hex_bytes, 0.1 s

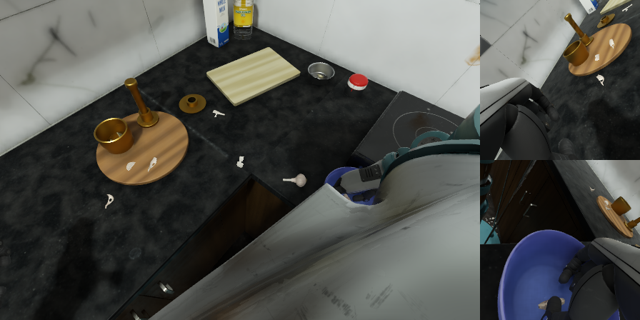R 271 561 241, 4 100 -1, -100 4 8, 11, tips 18 29 107, 18 66 108, 6 44 74. L -412 461 51, -4 98 17, 18 18 -97, 18, tips 17 -24 106, 17 -70 108, 6 -44 74. Base. Head -37 57. Camera 582, 0 84 54, 100 0 0

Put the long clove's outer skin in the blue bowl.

7F6808772800800800E24800800800800800800800800800800800800800800800D06800800800800800800800800800800800800800800
